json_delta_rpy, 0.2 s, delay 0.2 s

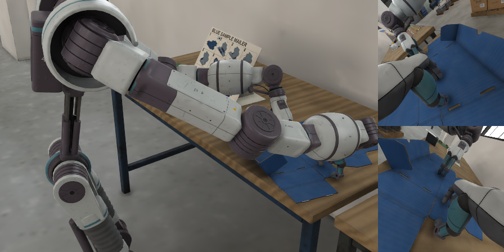R 796 -181 808, 0 7 -100, -3 100 7, 35, tips 23 19 139, 23 96 141, 8 54 93. L 725 57 823, 1 0 -100, -3 100 0, 60, tips 21 -17 153, 29 -98 154, 6 -98 154. Base. Camera -107 -1374 1741, 27 84 -47, 95 -31 -2

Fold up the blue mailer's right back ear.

{"right": {"position": {"x": -0.2, "y": 2.4, "z": 13.8}, "rotation": {"roll": 1.4, "pitch": 0.0, "yaw": -0.1}, "grip": 0.29}, "left": {"grip": 0.54}}
